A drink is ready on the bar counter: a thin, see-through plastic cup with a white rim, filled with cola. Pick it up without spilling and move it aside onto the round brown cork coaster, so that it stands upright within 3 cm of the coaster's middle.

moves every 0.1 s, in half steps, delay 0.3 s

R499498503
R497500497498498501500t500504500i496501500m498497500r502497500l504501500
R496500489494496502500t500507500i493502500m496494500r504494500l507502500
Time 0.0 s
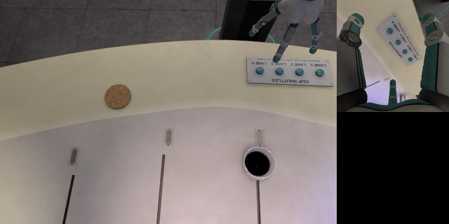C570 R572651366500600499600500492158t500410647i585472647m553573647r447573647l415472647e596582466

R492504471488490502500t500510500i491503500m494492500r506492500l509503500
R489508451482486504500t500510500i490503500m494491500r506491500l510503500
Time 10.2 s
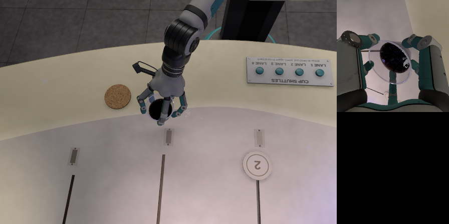C570 R478679322470587460589540521081t500446646i541487647m528537646r474536647l448483646e559612427

R410506553500514500500
R415508549499514503500i495501499m496496499
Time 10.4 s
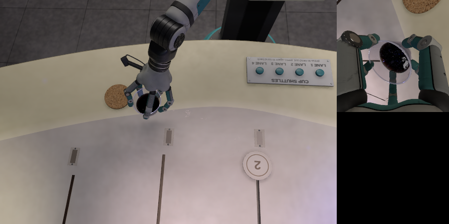C570 R467679327468587462590540516081t500446646i541487647m528537646r474536647l448483646e555614428

R422508544499512503500
R435508538500510500500
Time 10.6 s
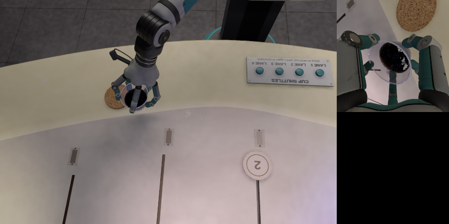C570 R460680331467587464591540512081t500446646i541487647m528537646r474536647l448483646e550618429

R447508531500508500500
R466508523501506502500
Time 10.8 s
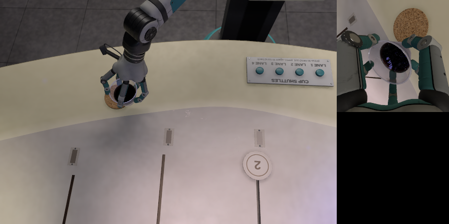C570 R448681338464587466591540506081t500446646i540487647m527537646r474536647l448483646e546621429

R478506516499504503500
R491502510
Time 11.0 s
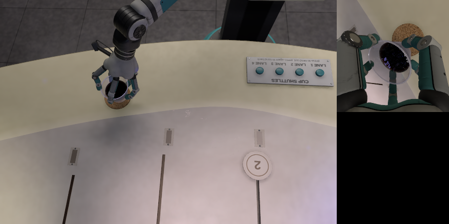C570 R441683341463587467592540503080t500446646i540487647m527537646r473536647l448483646e541626430

R496498506
hold
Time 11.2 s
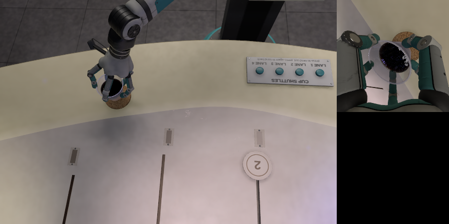C570 R437684343462587468592540501080t500446646i540487647m527537646r473536647l448483646e539630430

hold
hold
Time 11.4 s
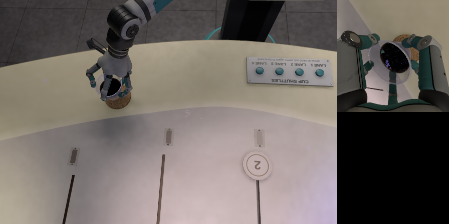C570 R436684344462587468591540501080t500446646i540487647m527537646r473536647l448483646e538630430

hold
hold
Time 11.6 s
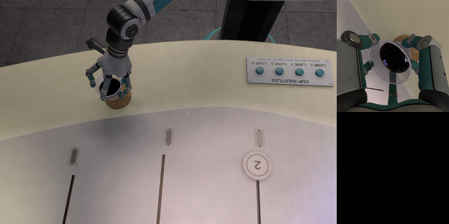C570 R436685344462587468591540501080t500446646i540487647m527537646r473536647l448483646e538630430

R507496502
hold
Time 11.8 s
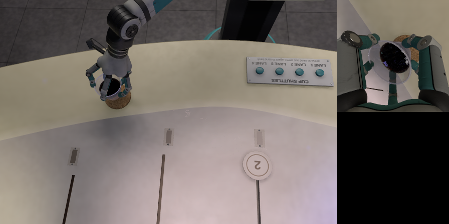C570 R436684344462587468591541501080t500446646i540487647m527537646r473536647l448483646e538630430

hold
hold
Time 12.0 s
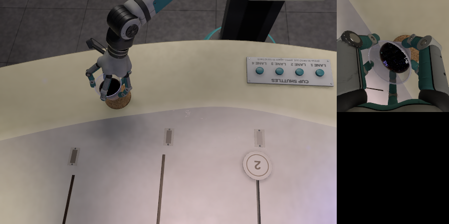C570 R436684344462587468591541501080t500446646i540487647m527537646r473536647l448483646e538630430

R505500502
R505506502
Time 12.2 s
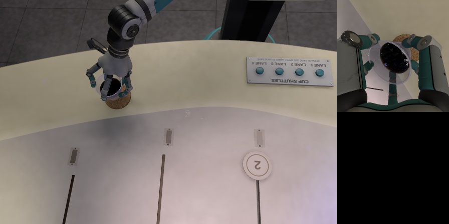C570 R436684344462586467591541501080t500446646i540487647m527537646r473536647l448483646e539630430

R507514502
R505520502
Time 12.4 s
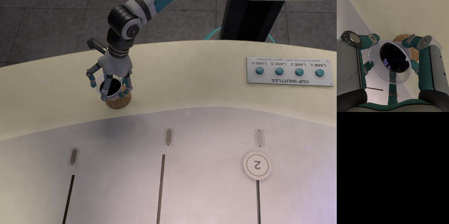C570 R436685344462587468591541501080t500446646i540487647m527537646r473536647l448483646e539630430

R505520502
R503514503
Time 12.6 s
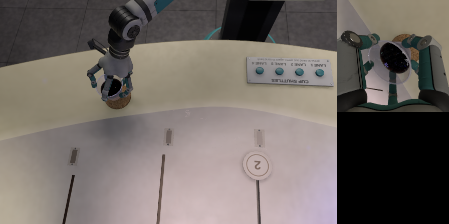C570 R437685344462586467591541501080t500446646i540487647m527537646r473536647l448483646e539629430

R503508503
R503504501
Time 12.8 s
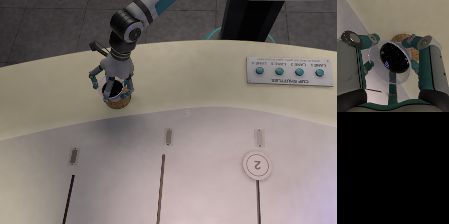C570 R437688344462587468591541501080t500446646i540487647m527537646r473536647l448483646e539629430

hold
hold
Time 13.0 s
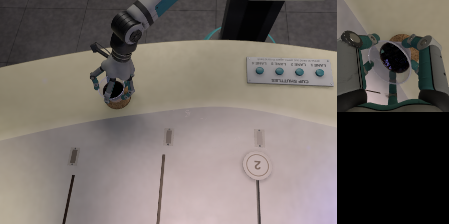C570 R437690344462587468591541501080t500446646i540487647m527537646r473536647l448483646e539629430

R503498503
hold
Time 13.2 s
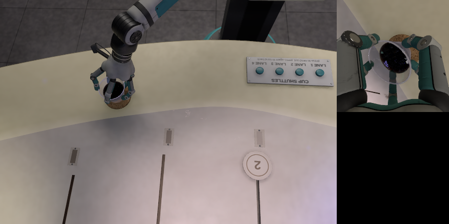C570 R437691344462586467591541501080t500446646i540486647m527537646r473536647l448483646e539629430

hold
Ri496501499m498497499r503498499l503501500
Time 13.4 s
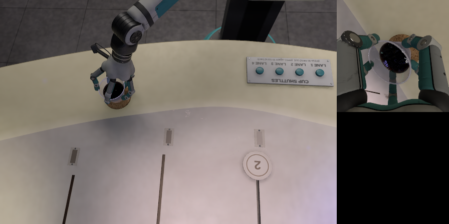C570 R437691344462587468591541501080t500446646i540486647m527537646r473536647l448483646e539629430

R503496501t500501500i499500500m499499500r501499500l501500500
Rt500499500i501500500m500501500r500501500l499500500
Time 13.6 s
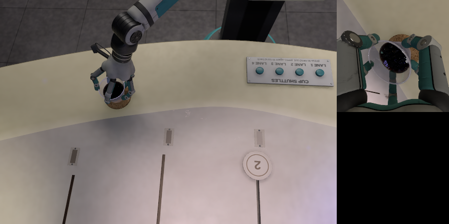C570 R437691344462587468591541501080t500446646i540486647m527537646r473536647l448483646e539629430

R503494501m500501500
Rt500499500i501500500m501501500r499501500
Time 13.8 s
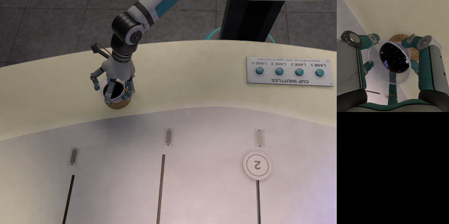C570 R437691344462587468591541501080t500446646i540486647m527537646r473536646l448483647e539629430

R503492501500500500500t500499500i501500500m501501500r499501500l499499500
Rt500497500i503499500m502503500r498503500l497498500
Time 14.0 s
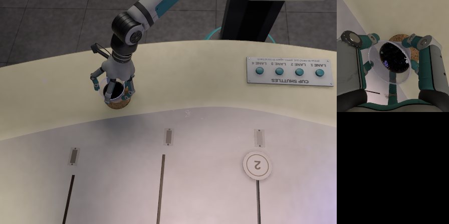C570 R437691344462587468591541501082t500445646i541486647m528538646r473537647l447483647e539629430

R503492503t500493500i509497500m505507500r495507500l493497500
R503492503t500490500i516495499m508511500r491512500l490497500
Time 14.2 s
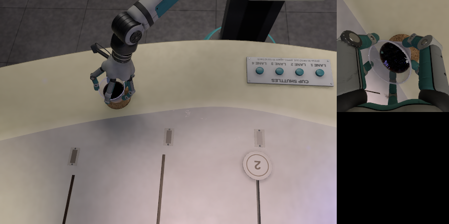C570 R437691344462587468591540501083t500445646i542486647m528538646r473538647l447483647e539629430

R501490502t500489500i518494500m509512500r490513500l489497500
R501486502t500491500i515495500m507510500r492511500l492498500
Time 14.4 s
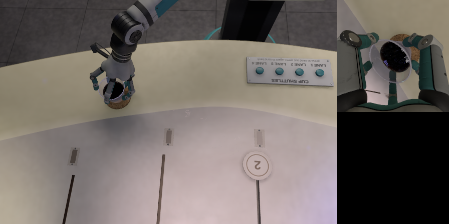C570 R437690344462587468591540501086t500443646i543486647m529540646r472539647l445482647e539629430

R503478503t500496500l496499500
R508458506i504499500l499500500
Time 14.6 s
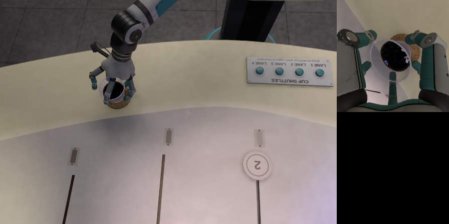C570 R437690344462587468591540501097t500439646i549484647m532544646r468543647l441480647e539629430

R512440511t500502500l501501500
R524424519l502501500
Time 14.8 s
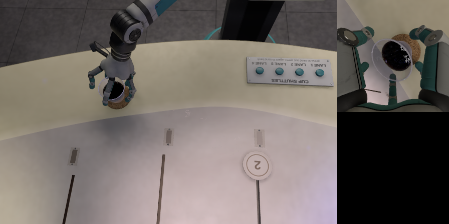C570 R437688344462587468591540501116t500431646i562480647m538552647r462552647l434478647e539629430

R534416530
R542414536
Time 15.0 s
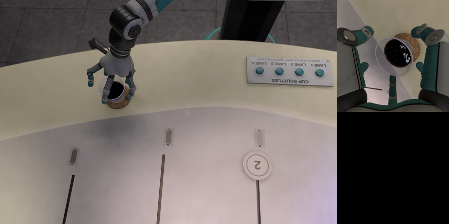C570 R438683344462587468591540501118t500431646i564479647m539553647r461554647l434478647e539628431

R546420539
R542432536
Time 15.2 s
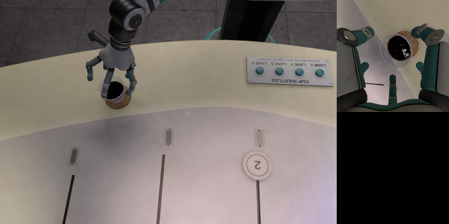C570 R440675347462587468591541501118t500433646i564479647m539554646r461554647l435479647e541623432

R536444530
R524462519
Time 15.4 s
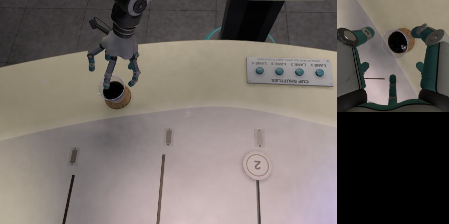C570 R445666351462586467591541501118t500433646i564479647m539554646r461554647l436479647e546615436

R515476512
R508488506
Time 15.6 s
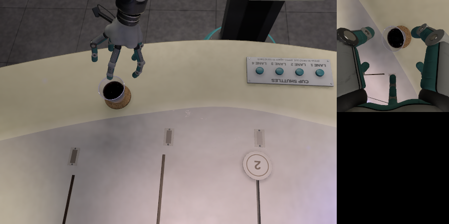C570 R449660354462586467591541501118t500433646i564479647m539554646r461554647l436479647e550608440

hold
hold
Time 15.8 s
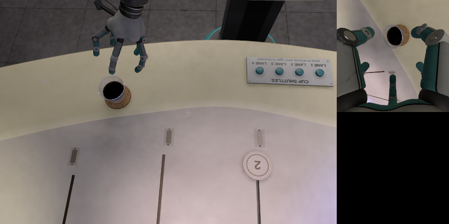C570 R451656356462586468591541501118t500433646i564479647m539554646r461554647l436479647e553605442

R501498504
hold
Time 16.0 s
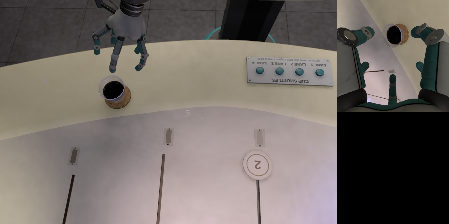C570 R452656356462587468591540501118t500433646i564479647m539554646r461554647l436479647e553604442

hold
hold
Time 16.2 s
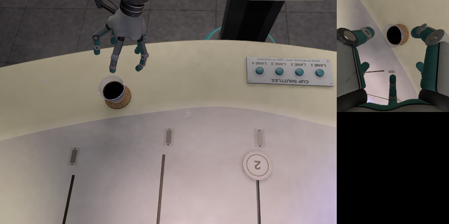C570 R452656356462587468591540501118t500433646i564479647m539554646r461554647l436479647e553604442

hold
hold
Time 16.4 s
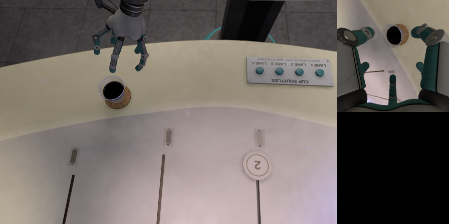C570 R452656356462587468591540501118t500433646i564479647m539554646r461554647l436479647e553604442

hold
hold
